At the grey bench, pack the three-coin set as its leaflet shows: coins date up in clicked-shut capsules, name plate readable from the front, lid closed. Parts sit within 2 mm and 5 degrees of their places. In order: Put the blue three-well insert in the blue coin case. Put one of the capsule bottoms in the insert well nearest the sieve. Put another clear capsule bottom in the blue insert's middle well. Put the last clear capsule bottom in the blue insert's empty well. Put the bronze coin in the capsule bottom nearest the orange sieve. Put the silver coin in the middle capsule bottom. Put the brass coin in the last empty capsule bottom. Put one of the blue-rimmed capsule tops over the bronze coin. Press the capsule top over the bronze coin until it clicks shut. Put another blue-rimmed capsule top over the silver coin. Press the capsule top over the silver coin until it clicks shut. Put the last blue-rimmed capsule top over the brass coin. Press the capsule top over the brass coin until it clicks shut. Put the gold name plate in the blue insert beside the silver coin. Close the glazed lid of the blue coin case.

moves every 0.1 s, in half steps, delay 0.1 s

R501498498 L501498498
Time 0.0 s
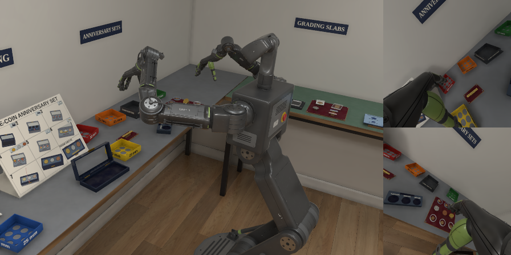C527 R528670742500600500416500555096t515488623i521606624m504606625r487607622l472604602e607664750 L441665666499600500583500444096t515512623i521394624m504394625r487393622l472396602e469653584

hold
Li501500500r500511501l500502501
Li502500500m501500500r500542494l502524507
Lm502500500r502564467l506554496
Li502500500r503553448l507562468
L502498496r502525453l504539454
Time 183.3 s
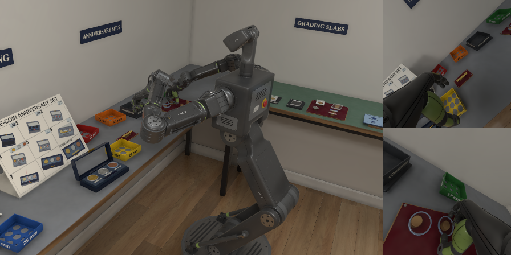C527 R481735796499600501432499574026t516517607i517573608m507544573r490540565l478539559e570659783 L454687654500600500582500443077t515499625i524407625m506407626r490460566l478461560e473664567

Rt500505498m500500497r500500497l501501497
Rm500500497r500500497l501501498
Rm500500497l500500498
Rm500500497r500500497l500500498
R503492499
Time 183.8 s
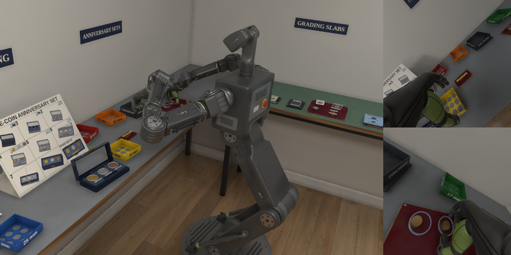C527 R481735796499600501432499574026t517518607i516574608m507544569r490540561l479540555e570659783 L454687654500600500582500443077t515499625i524407625m506407625r490460566l478461560e473664567

R503482499m500500497r500501497l500501498
R500464500
R501450498500502500500t499504499i501494499m500500497l500501498
R505438494500510500500t499502499i501495499m500501499r499502499l500501499
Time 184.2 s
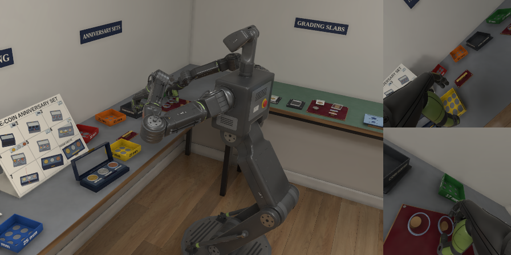C527 R481731796499600501432499574026t517518607i516574608m507544565r490541558l479541553e571657783 L454687654500600500582500443077t515499625i524407625m506407625r490460566l478461560e473664567

R508432488500520500500m500500501r499501501l500500501
R508440484500528500500m500500503r500501502
R507454481500530500500l501499502
R509462482498532499500e482474491
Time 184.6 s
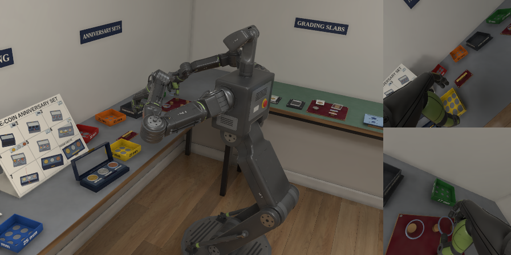C527 R482718794499600501443498582026t516518607i517574608m507544565r490542558l478541553e571651783 L454687654500600500582500443077t515499625i524407625m506407626r490460566l478461560e473664567

R510462480498532499500
R510458478500530500500
R510456478500528500500
R510462480498522499500
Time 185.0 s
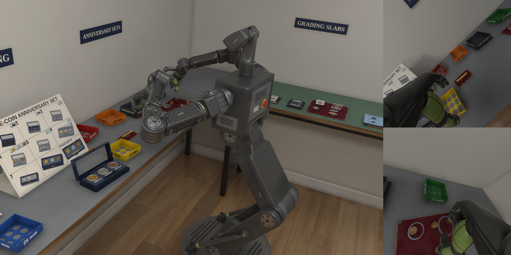C527 R484710789499600501463499593026t516518607i517574608m507544567r490542559l479540554e568646782 L454687654500600500582500443077t515499625i524407625m506407625r490460566l478461560e473664567

R508468484498512499500
R506482492500504500500
R504492497
hold
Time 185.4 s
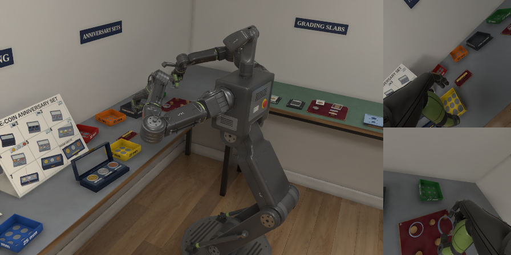C527 R485704786500600501473499596026t516518607i517574608m507544567r490542559l479540554e566643781 L454687654500600500582500443077t515499625i524407625m506407626r490460566l478461560e473664567

hold
hold
B499504505
B498510515
B497518527
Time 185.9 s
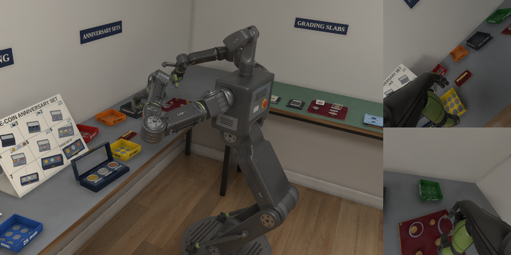C527 R484704786500600501473499596026t516518607i517574608m507544567r490542559l479540554e566643780 L454687653500600500582500443077t515499625i524407625m506407626r490460566l478461560e473664566

B496525537
B494532547
B493537555
B491542563
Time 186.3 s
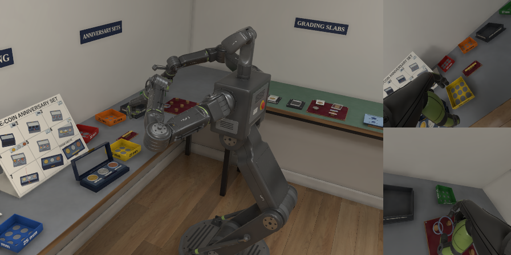C527 R467704767500600500463500593026t516518607i517574608m507544567r490542559l479540554e549643769 L451687632500600499588500452077t515499625i524407625m506407625r490460566l478461560e479664547

B490547569
B489550574
B489552578
B488553580
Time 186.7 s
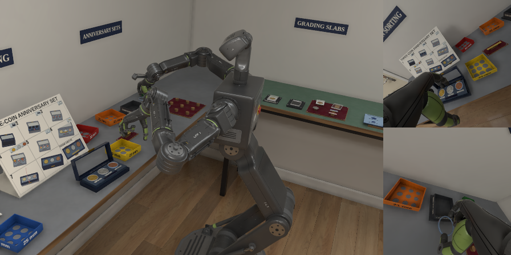C527 R441704725500600500445499584026t516518607i517574608m507544567r490542559l479540554e520643744 L452687589500600499596500471077t515499625i524407625m506407625r490460566l478461560e496664512

B488554581
B488553579
B488551577
B489548572
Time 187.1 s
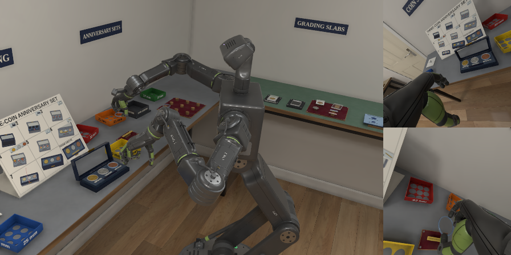C527 R420704668500600501427499568026t516518607i517574608m507544567r490542559l479540554e493643706 L464687539500600500600500495077t515499625i524407625m506407625r490460566l478461560e525664475

B491544567
B492540560
B493535552
B494529543
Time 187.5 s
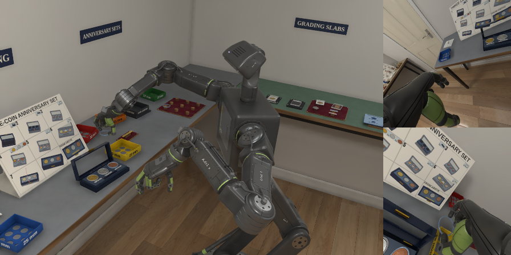C527 R414704619499600501414499552026t516518607i517574608m507544567r490542559l479540554e478643671 L483687501500600500599500515077t515499625i524407625m506407625r490460566l478461560e555664451

B496522533
B498515522
B499507511
hold
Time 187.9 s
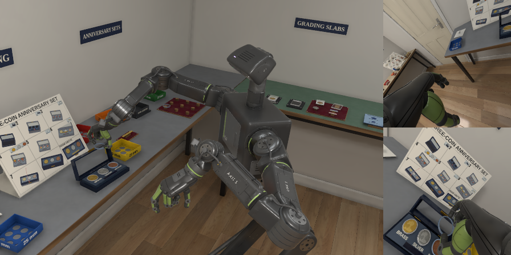C527 R416704593499600501410499543026t516518607i517574608m507544567r490542559l479540554e473643651 L496687483500600500597500525077t515499625i524407625m506407626r490460566l478461560e573665441

hold
hold
hold
hold
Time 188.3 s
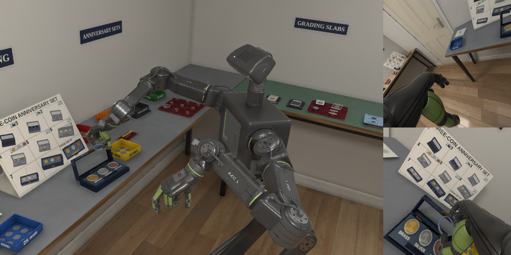C527 R415704593499600500409499542026t516518607i517574608m507544567r490542559l479540554e473643651 L496687484500600500597500525077t515499625i524407625m506407625r490460566l478461560e574665441

hold
hold
hold
R504502502
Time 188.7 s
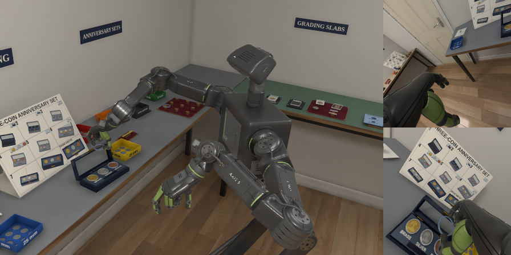C527 R415704592499600500409499542026t516518607i517574608m507544567r490542559l479540554e473643650 L496687483500600500597500526077t515499625i524407625m506407625r490460566l478461560e574664441

R517516497500508500500
R529532494500518500500
R536538491500526500500
R535538492500532500500
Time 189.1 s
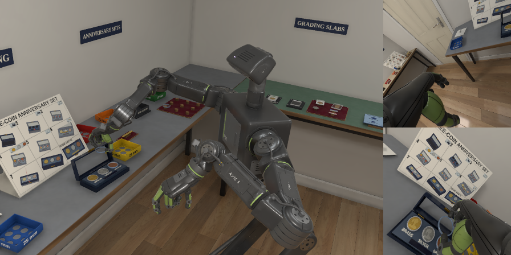C527 R418708591499600500412499548026t516518607i517574608m507544567r490542559l479540554e472645649 L496687483500600500597500526077t515499625i524407625m506407626r490460566l478461560e574664441

R532536493498536499500
R529536494498538499500
R524542496500536500500
R518550500500534500500
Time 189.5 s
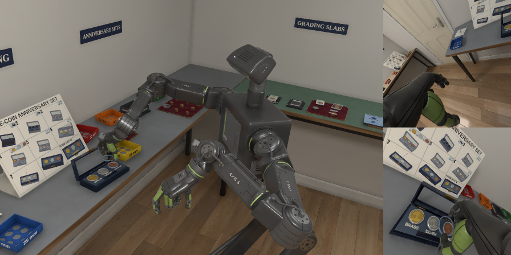C527 R425716590500600500427500569026t516518607i517574608m507544567r490542559l479540554e470649643 L496687483500600500597500526077t515499625i524407625m506407625r490460566l478461560e574664441

R502548510500522500500
R486540515500510500500
R483526516
R490514511
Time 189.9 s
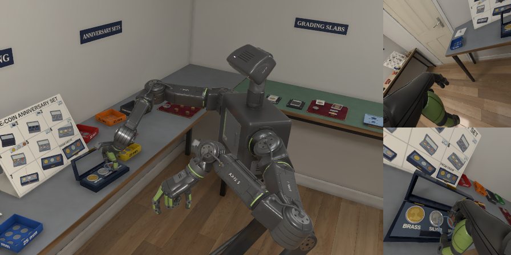C527 R426726591500600500440500580026t516518607i517574608m507544567r490542559l479540554e469655638 L496687483500600500597500525077t515499625i524407625m506407625r490460566l478461560e574664441

R496506505
hold
hold
hold
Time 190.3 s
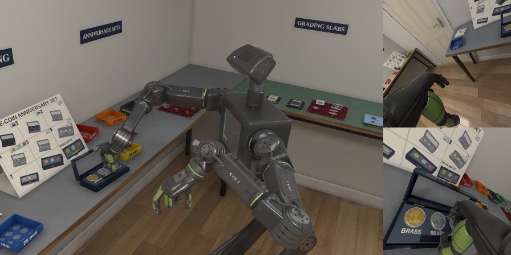C527 R424729592500600500440500580026t516518607i517574608m507544567r490542559l479540554e469657638 L496687483500600500597500525077t515499625i524407625m506407626r490460566l478461560e574664441

hold
R485504499
R471510495
R476512495
R488510497
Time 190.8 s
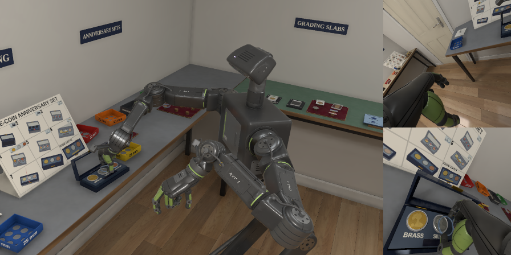C527 R421730591500600500440500580026t516518607i517574608m507544567r490542559l479540554e468657636 L496687483500600500597500526077t515499625i524407625m506407625r490460566l478461560e574664441

R497506501
R501504503
hold
R501500503
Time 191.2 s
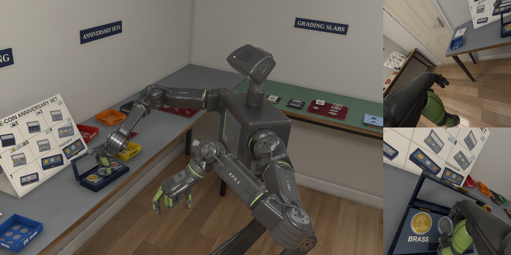C527 R419732590500600500440500580026t516518607i517574608m507544567r490542559l479540554e468659635 L496687483500600500597500525077t515499625i524407625m506407625r490460566l478461560e574664441

hold
R502500501
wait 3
Rt499501499i500497499
Rt500500501i500499500
Rt499498500i500502500
Rt500496501i500504500
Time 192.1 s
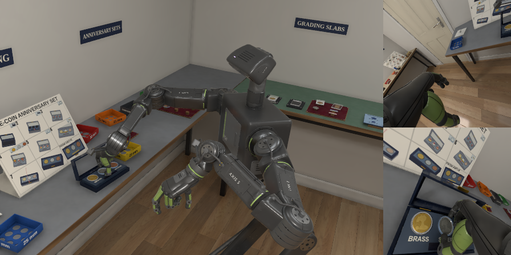C527 R419732590500600500440500580026t516518607i516574608m507544567r490542559l479540554e468659635 L496687483500600500597500526077t515499625i524407625m506407625r490460566l478461560e574664441

hold
Rt500499500i499503500m500500501r500500501l500500501
R501492503t499501499m500499504r500500502l500500502
R501484503t500502499
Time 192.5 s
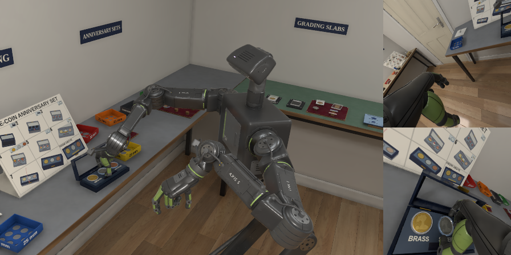C527 R419732590500600500440500580032t516514608i516577608m507544567r490542559l479540554e468659635 L496687483500600500597500525077t515499625i524407625m506407625r490460566l478461560e574664441

R501482503t501511499i501491500m500500506r500498506l500499505
Rt500502500i500498499r500498505l500499504
Rt500501499i500498499
Rt501502499i501496499
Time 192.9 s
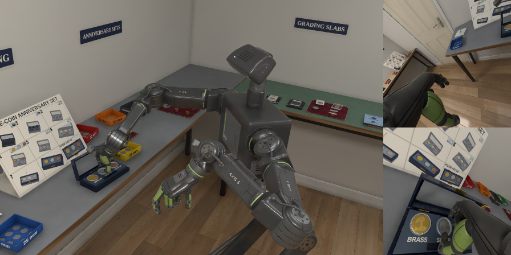C527 R419730590500600500440500580022t516521607i516573608m507544573r491540565l479539559e468658635 L496687483500600500597500525077t515499625i524407625m506407625r490460566l478461560e574664441

Ri501495500
hold
Rt500502500i500498500
Rt499500500
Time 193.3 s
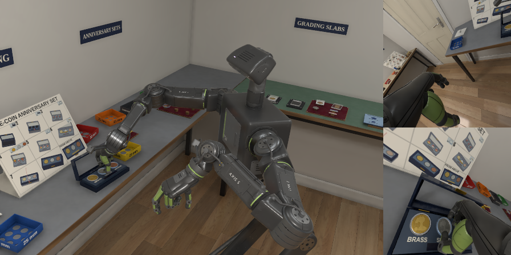C527 R419730590500600500440500580019t517523606i517569607m507544574r490540566l479539559e468658635 L496687483500600500597500526077t515499625i524407625m506407625r490460566l478461560e574664441

Rt500503499i500497499m500500498r500501498l500500498
Rt500499500i500499500m499500500r499500500l501500500
Rt500502499i500497499m500500499r500500499l500500499
Rt500500501i500500501m500500501r500500501l500500501
Rt501502501i500501501m500500501r500500501l500500501
hold
Rt500501500
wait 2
R504504502
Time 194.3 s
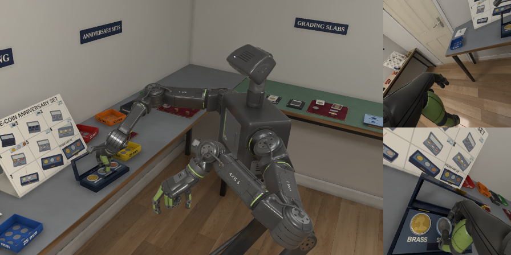C527 R419730590500600500440500580015t517526606i517568608m506544574r490540566l479539560e468658635 L496687483500600500597500526077t515499625i524407625m506407625r490460566l478461560e574664441

R504510502
R502518501
R501522503
R501528503
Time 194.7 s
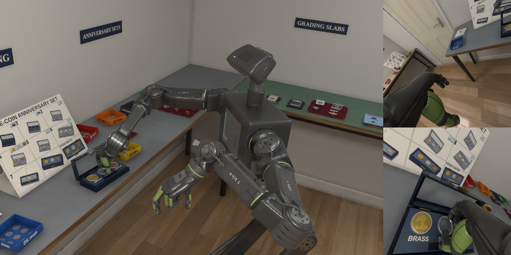C527 R419732590499600500440499580015t516526606i517568607m506544574r490540566l479539560e468659635 L496687483500600500597500525077t515499625i524407625m506407626r490460566l478461560e574664441

R503536504t501499501
R501544503
R501550503t501499502i499501502
R502552505t501503502i500497501m500500499r500500499l500500499
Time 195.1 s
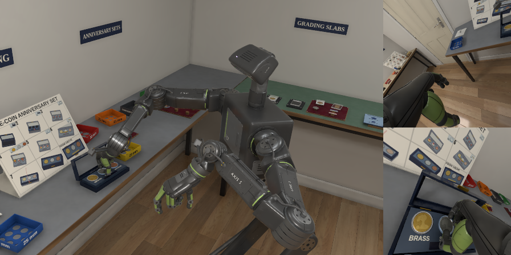C527 R419733590498600500440499580015t516526604i517569605m506544574r490540566l479539560e468660634 L498686483500600500597500525077t515499625i524407625m506407626r490460566l478461560e574665441

R502550505501498494500t502507501i501492500m500500497r500500497l500500497
Rt503512499i502487498l501500497
Rt503515497i502484496m500500497r500500497
Rt504514498i502488497m500500497r500500497l501501498
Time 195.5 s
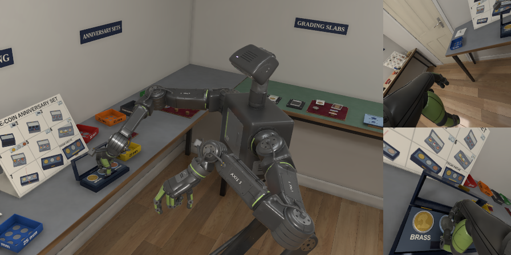C527 R419733589498600499440499580010t515529602i518565603m506544571r490540563l479539557e468660634 L497687483500600500597500525077t515499625i524407625m506407625r490460566l478461560e573665441

R501544507t503507501i501495501m500500497l501501498
R503528508t502498505i499503505m500500497r500500497l500500498
R503512508t501495505i498505505m500500497r500500497l500500498
R504492506t500493505i498506505m500500497l500500498
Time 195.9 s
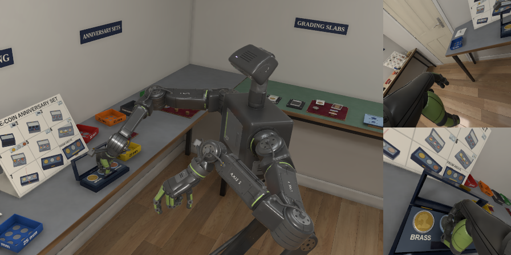C527 R419734590499600499440500580000t517537601i520557601m506544568r490540560l479540555e468660634 L497687483500600500597500526077t515499625i524407625m506407626r490460566l478461560e573665441

R507472503t500492504i498508505m500500497r500501497l500501498
R518456495t500494503m500501498r500501499
R526444488500498500500t500496501i499503501m500501500
R516436499500486500500t499495502i499505502m500500503r500500502l500500501
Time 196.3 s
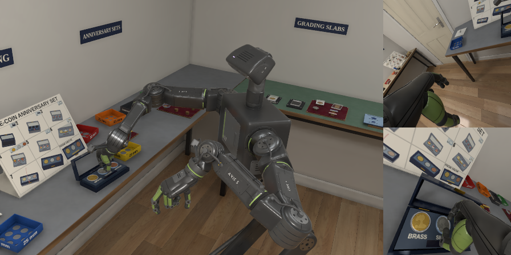C527 R421727589500600500440500580010t517529605i518565607m506544564r490541558l479541552e468657635 L496687483500600500597500526077t515499625i524407625m506407625r490460566l478461560e574665441

R496432518500474500500t498489503i498510503m500500506r500500504l500500503
R481440531500468500500t498486503i498513503m500500506r499502505l500499503
R475450534500466500500i499511502m500500506r500500506l501497504
R470454534500466500500i499506501m500499505r500499505l501498503
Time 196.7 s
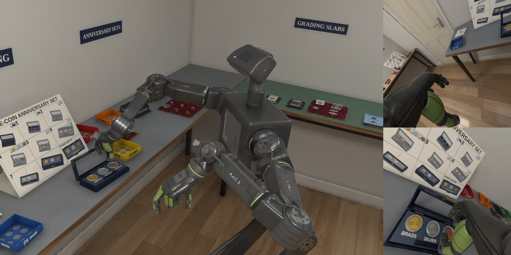C527 R420715592500600500426500567028t515517609i516576610m506544570r490542562l478540555e470649643 L496687483500600500597500525077t515499625i524407625m506407625r490460566l478461560e574664441

R470452534499468502500l501499503
R474458530499476502500
R482468523500488500500
R491482514500496500500l500501501
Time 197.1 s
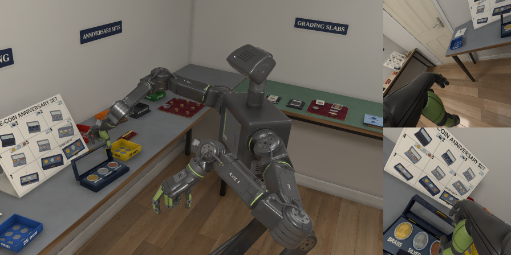C527 R413706599499600500414500550033t515514609i515580611m506543574r490540566l479538559e473645652 L496687483500600500597500526077t515499625i524407625m506407626r490460566l478461560e574664441

hold
hold
hold
hold
B500496494
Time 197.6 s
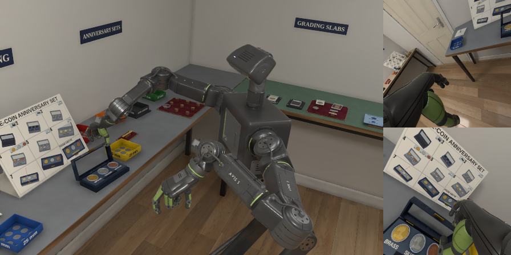C527 R412704600499600500413500550033t515514609i515580611m506543574r490540566l479539559e474644654 L496687483500600500597500526077t515499625i524407625m506407626r490460566l478461560e574664441

B500488483
B499478469
B499470458
B498463447
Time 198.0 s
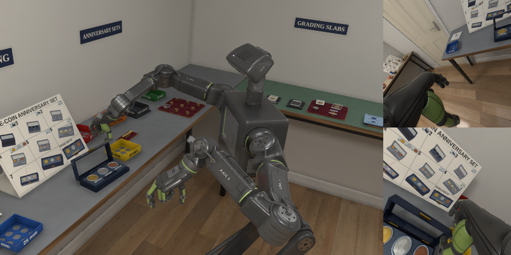C527 R413704615499600501416499555033t515514609i515580611m506543574r490540566l479539559e476644663 L489687493500600500598500519077t515499625i524407625m506407625r490460566l478461560e566665445

B497457439
B496451431
B496448426
B496446423
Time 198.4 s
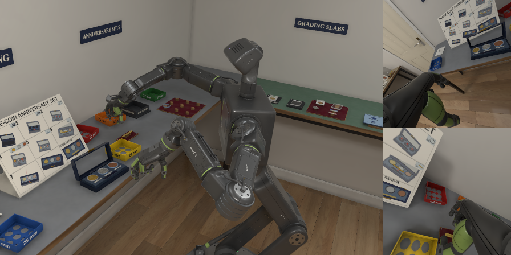C527 R420704663500600500428499570033t515514609i515580611m506543574r490540566l479539559e490644696 L472687529500600500600500501077t515499625i524407625m506407625r490460566l478461560e541664466

B496446422
B496446423
B496449426
B496452432
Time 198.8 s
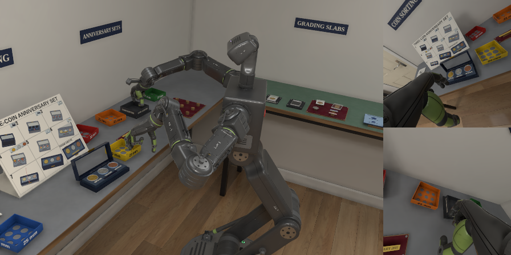C527 R441705719500600500446500584033t515514609i515580611m506543574r490540566l479539559e517644734 L461687577500600500597500478077t515499625i524407625m506407625r490460566l478461560e513664498

B497457438
B498463447
B499471457
B499479469
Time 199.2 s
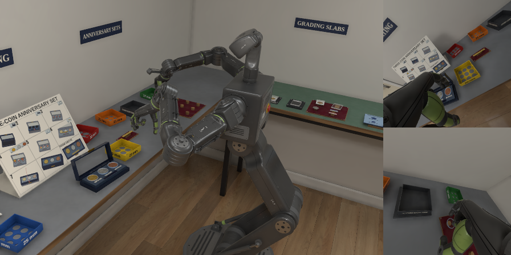C527 R466705757499600500462500592033t515514609i515580611m506543574r490540566l479539559e545644760 L461686614500600499592500461077t515499625i524407625m506407626r490460566l478461560e497664529

B499487482
hold
hold
hold
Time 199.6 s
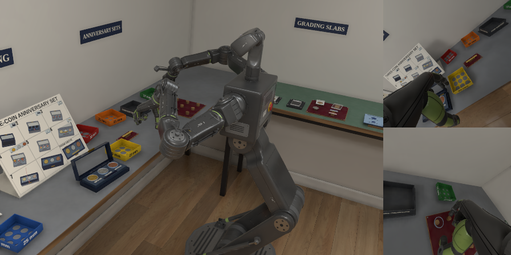C527 R474704766499600500466500594033t515514609i515580611m506543574r490540566l479539559e555644767 L462687623500600499590500457077t515499625i524407625m506407625r490460566l478461560e493664540

hold
hold
R505498504500500500500
hold
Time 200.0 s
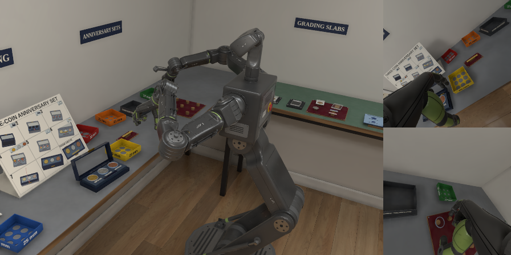C527 R473704765500600500466499594033t515514609i515580611m506543574r490540566l479539559e554644767 L461687622500600500590500457077t515499625i524407625m506407626r490460566l478461560e493664540

hold
hold
R503516512500494500500
R506534529500488500500
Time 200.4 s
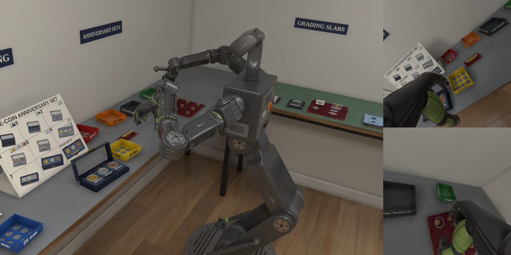C527 R473704766500600501465499594033t515514609i515580611m506543574r490540566l479539559e555644767 L461687622500600500590500457077t515499625i524407625m506407626r490460566l478461560e493664540

R508544539500480500500
R506542538502472501500
R507542537502468501500
R507542532502468501500
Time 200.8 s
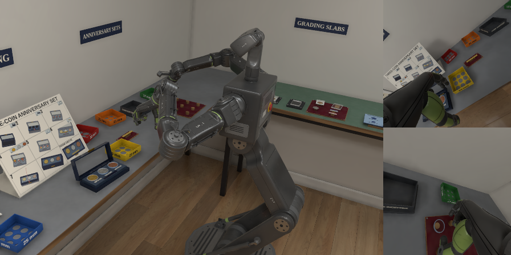C527 R474714773500600501450499587033t515514609i515580611m506543574r490540566l479539559e559648770 L461687622500600500590500457077t515499625i524407625m506407625r490460566l478461560e493664540

R507546532500470500500
R506552529500472500500
R504548520499482502500
R503538508
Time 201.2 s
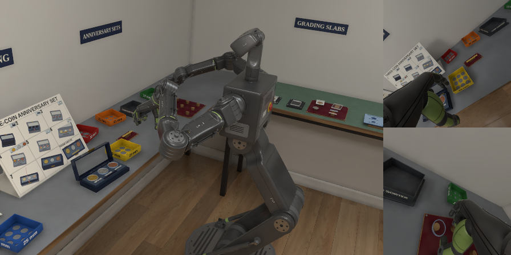C527 R475725780500600501433499574033t515514609i515580611m506543574r490540566l479539559e565653772 L461687622500600500590500457077t515499625i524407625m506407625r490460566l478461560e493664540

R502524501
R501514498
R501506498
hold
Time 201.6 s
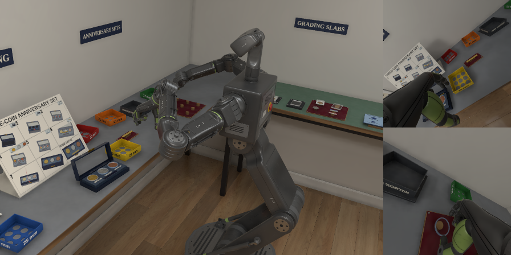C527 R475730780499600501432499573033t515514609i515580611m506543574r490540566l479539559e565656773 L461687622500600500590500457077t515499625i524407625m506407625r490460566l478461560e493664540

hold
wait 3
R503508499
R503518499
R503522499
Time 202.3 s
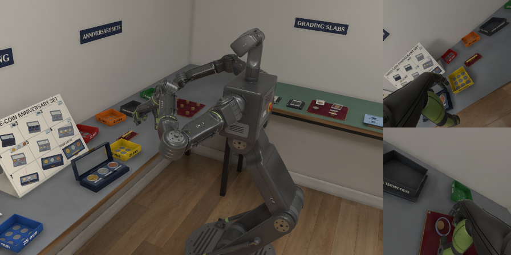C527 R475731780499600501432499573033t515514609i515580611m506543574r490540566l479539559e565657772 L461687622500600500590500457077t515499625i524407625m506407626r490460566l478461560e493664540

R502516501
R502510501
R501504498502500501500
hold
